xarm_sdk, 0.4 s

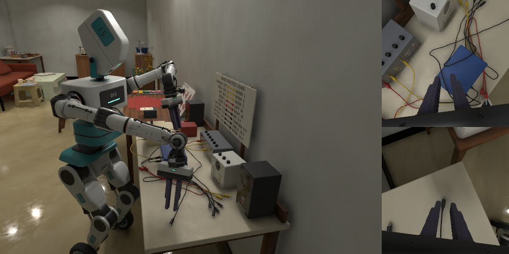R 652 -352 76, 2 -26 -96, -100 -5 0, 23. L 492 75 228, 26 -5 -97, -19 -98 0, 23. Base. Camera 953 -1030 696, -31 88 -36, 94 34 4
right.set_servo_cartesian([651.8, -351.9, 76.4, -179.8, -15.3, -87.3])
right.set_gripper_position(150)
left.set_servo_cartesian([491.6, 75.1, 228.1, -179.9, -15.1, -10.9])
left.set_gripper_position(153)
base.move(0.0, 0.0, 0.0)

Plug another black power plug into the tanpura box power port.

right.set_servo_cartesian([654.8, -351.0, 76.4, -179.7, -15.3, -87.2])
left.set_servo_cartesian([491.5, 75.2, 228.1, -179.9, -15.1, -10.9])
base.move(-0.1, 0.0, 0.0)
